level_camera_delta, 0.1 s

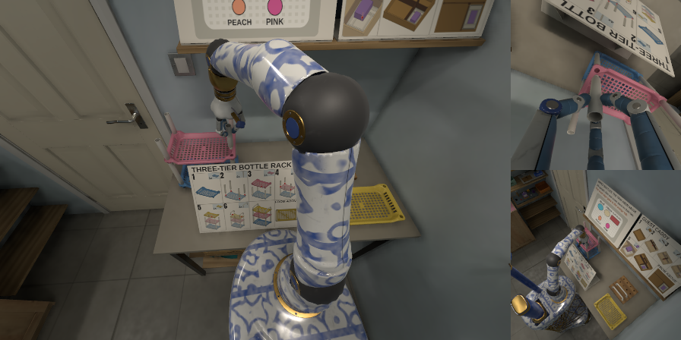R -94 439 506, -7 99 15, -100 -7 -2, 14, tips 0 -17 146, 14 8 146, -11 6 146. Base. Camera 788, 0 80 60, 100 0 0

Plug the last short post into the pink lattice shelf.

R497520499498499500486t500514493i486488491m514492492 B500500500
